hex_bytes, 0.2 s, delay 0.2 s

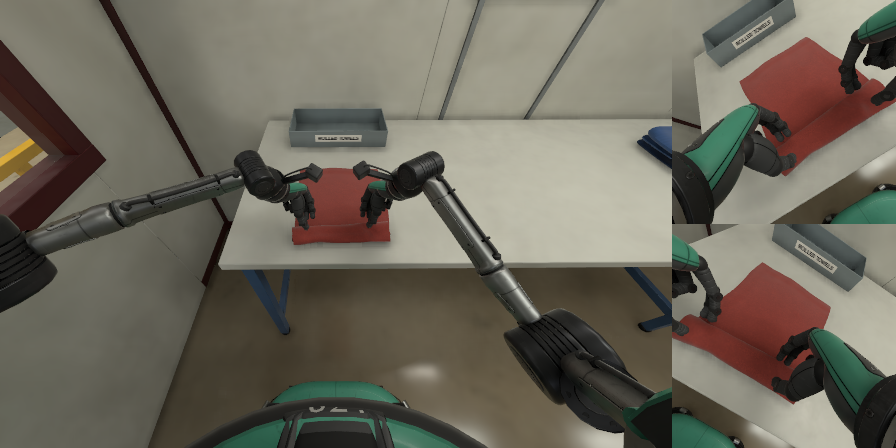R 84 466 406, -21 96 -20, -10 18 98, 26, tips 15 26 124, 24 67 125, 6 68 125, -10 40 66, -21 39 59. L -74 466 400, 22 96 -19, -11 -17 -98, 27, tips 15 -26 125, 23 -68 125, 6 -67 125, -10 -40 66, -21 -39 60. Base. Head 0 46. Camera 1339, 0 77 64, 100 0 0

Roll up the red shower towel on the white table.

7FA7857E3744788768B988008008008008008008008008008008008008008008007F487B7DB8C0786881B83800800800800800800800800800800800800800800800800800800800800
